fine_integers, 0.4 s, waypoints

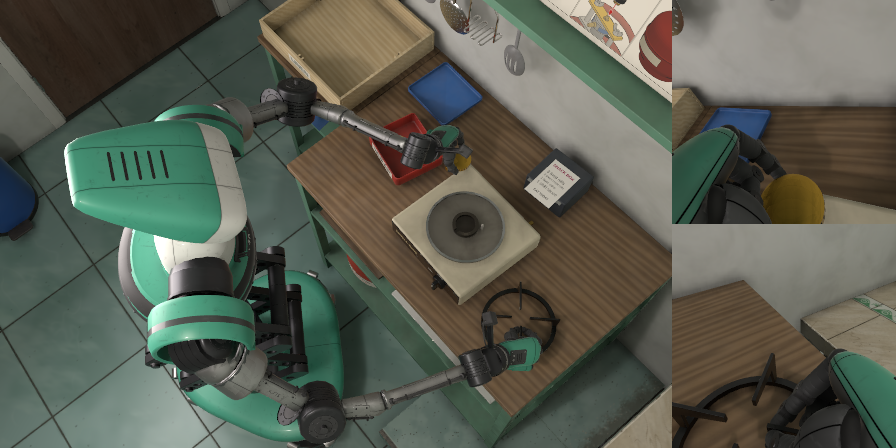R 684 -179 50, 16 60 -78, 96 -26 -1, 0, tips 15 39 124, 17 53 125, 6 44 73, -10 40 64, -22 39 58. L 610 237 145, 30 -12 -95, -39 -92 0, 34, tips 15 -13 124, 14 -79 125, 6 -45 62, -10 -42 56, -22 -41 51. Base. Camera 386 -609 1671, -5 42 -90, 99 -11 -11
68437,-17933,5022,-20952,-15937,-7229,0,1537,3852,12404,1652,5281,12509,636,4355,7320,-1023,4035,6446,-2158,3900,5843,60979,23660,14505,29800,-6079,4943,3446,1497,-1288,12440,1446,-7946,12531,608,-4523,6245,-987,-4208,5629,-2155,-4147,5077,0,0,0

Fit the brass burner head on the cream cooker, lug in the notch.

68440,-17933,4989,-20929,-15913,-7262,0,1594,4791,12037,1799,4418,12129,637,4359,6904,-1018,4023,6038,-2026,4007,5452,60437,13552,14462,29853,-6281,4624,1887,1613,-3673,12020,1716,-5587,12052,610,-4486,6266,-1037,-4155,5693,-2097,-4101,5149,-1,10,0
